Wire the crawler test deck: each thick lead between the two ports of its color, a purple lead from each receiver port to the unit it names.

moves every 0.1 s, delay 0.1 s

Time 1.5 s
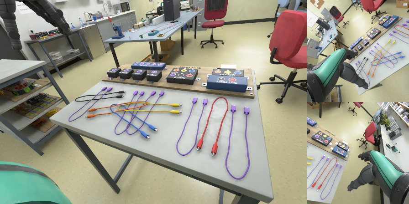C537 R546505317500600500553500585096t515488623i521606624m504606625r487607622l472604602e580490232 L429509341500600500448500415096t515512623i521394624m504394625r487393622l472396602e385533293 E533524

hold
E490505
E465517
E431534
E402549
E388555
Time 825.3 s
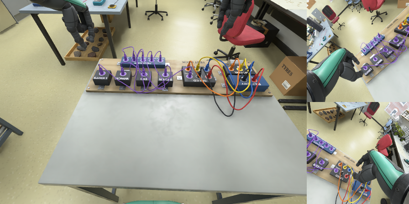C551 R545542356492600501499499600012t515528624i515567625m506544574r490541566l478539559e608512269 L446552352508600495476497403013t515473624i515433625m507457574r490460566l478461559e382518267 E500540

R511493489
R506497494
hold
hold
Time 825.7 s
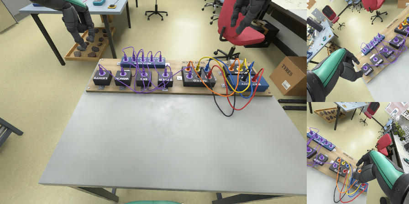C551 R550539351491600500499500600012t515528624i515567625m506544574r490541566l478539559e612513264 L446552352508600495476497403013t515473624i515433625m507457574r490460566l478461559e382518267 E500540

hold
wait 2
R500501501
hold
hold
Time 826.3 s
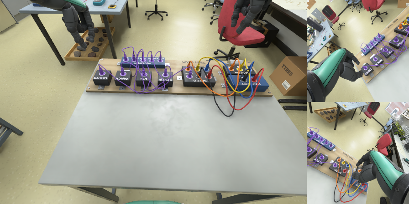C551 R550540351491600500499500600012t515528624i515567625m506544574r490541566l478539559e612513264 L446552352508600495476497403013t515473624i515433625m507457574r490460566l478461559e382518267 E500540

hold
hold
hold
hold
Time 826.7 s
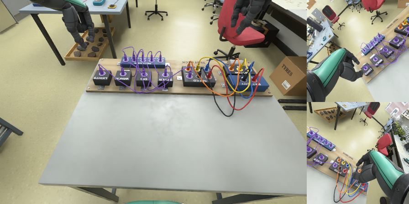C551 R550540351491600500499500600012t515528624i515567625m506544574r490541566l478539559e612513265 L446552352508600495476497403013t515473624i515433625m507457574r490460566l478461559e382518267 E500540

hold
hold
hold
hold
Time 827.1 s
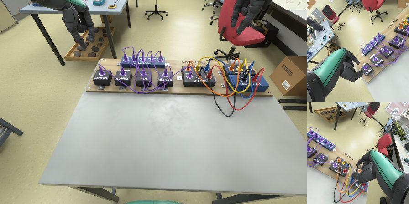C551 R550540351491600500499500600012t515528624i515567625m506544574r490541566l478539559e612513265 L446552352508600495476497403013t515473624i515433625m507457574r490460566l478461559e382518267 E500540

done
